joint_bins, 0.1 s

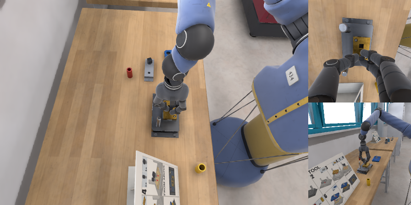R joints 125 23 -114 121 -65 25 14, 604 -20 100, -5 1 -100, -99 14 5, 1, tips 0 -12 176, 15 11 178, -15 11 178. Torso joints 559. Base. Camera 728 304 801, -8 -45 -89, -99 11 4

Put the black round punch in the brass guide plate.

127 128 128 128 128 127 128 0 128 128 128 128 128 128 128 128 128 128 128 128 128
